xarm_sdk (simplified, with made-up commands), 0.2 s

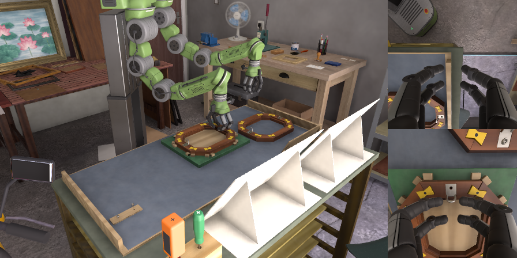R 455 -303 937, -1 0 -100, 77 -64 0, 26, tips 19 -23 131, 18 19 131, -18 17 129, -18 -16 129. L 608 102 985, 0 0 -100, 67 75 0, 32, tips 19 24 146, 18 -24 147, -18 -24 147, -18 24 147. Base. Camera 566 -1639 1633, -15 87 -46, 99 16 -2
right.set_servo_cartesian([455.3, -302.9, 937.2, -179.8, 0.4, 50.5])
right.set_gripper_position(177)
right.move_thumb(18.7, -22.9, 131.0)
right.move_index(18.4, 19.5, 131.0)
right.move_middle(-18.4, 16.5, 129.5)
right.move_ring(-18.4, -16.4, 129.5)
left.set_servo_cartesian([608.2, 101.8, 985.0, -179.8, 0.2, 138.3])
left.set_gripper_position(218)
left.move_thumb(18.8, 24.1, 146.5)
left.move_index(18.4, -24.2, 146.7)
left.move_middle(-18.4, -24.1, 146.6)
left.move_ring(-18.4, 24.4, 146.6)
base.move(0.0, 0.0, 0.0)

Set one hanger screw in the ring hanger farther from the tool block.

right.set_gripper_position(188)
right.move_thumb(18.7, -21.9, 131.0)
right.move_index(18.4, 21.6, 130.9)
right.move_middle(-18.4, 21.1, 130.2)
right.move_ring(-18.4, -20.9, 130.2)
left.set_servo_cartesian([608.2, 102.0, 985.0, -179.8, 0.2, 138.3])
left.move_index(18.4, -24.4, 146.0)
left.move_middle(-18.4, -23.9, 146.6)
left.move_ring(-18.4, 24.9, 146.5)
